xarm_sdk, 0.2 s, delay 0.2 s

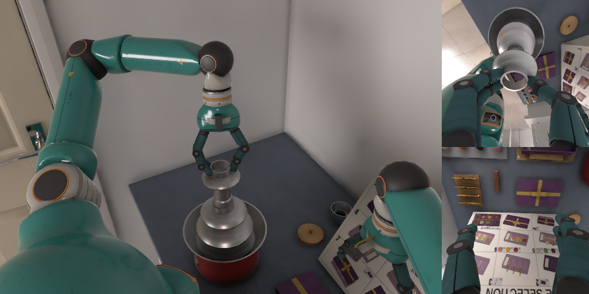R 493 -120 246, 0 0 -100, 0 100 0, 126, tips 0 -75 146, 12 74 147, -12 74 147. L 371 228 325, -12 -20 -97, 88 -48 -1, 36, tips 0 27 145, 12 -27 146, -12 -27 146. Base. Camera 48 -389 924, 37 70 -62, 86 -50 -5
right.set_servo_cartesian([492.6, -119.7, 246.1, 180.0, 0.1, -180.0])
right.set_gripper_position(850)
right.move_thumb(0.0, -74.9, 145.6)
right.move_index(11.5, 73.6, 146.7)
right.move_middle(-11.5, 73.6, 146.7)
left.set_servo_cartesian([370.5, 227.6, 324.8, -179.7, 13.6, 61.1])
left.set_gripper_position(245)
left.move_thumb(0.0, 26.6, 144.8)
left.move_index(11.5, -27.0, 146.2)
left.move_middle(-11.5, -26.7, 146.5)
base.move(0.0, 0.0, 0.0)

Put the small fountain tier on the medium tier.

left.set_servo_cartesian([371.1, 226.8, 294.5, -179.5, 13.0, 61.1])
left.set_gripper_position(146)
left.move_thumb(0.0, 7.4, 138.7)
left.move_index(11.5, -11.1, 142.0)
left.move_middle(-11.5, -10.3, 141.8)
base.move(-0.1, 0.1, 0.0)
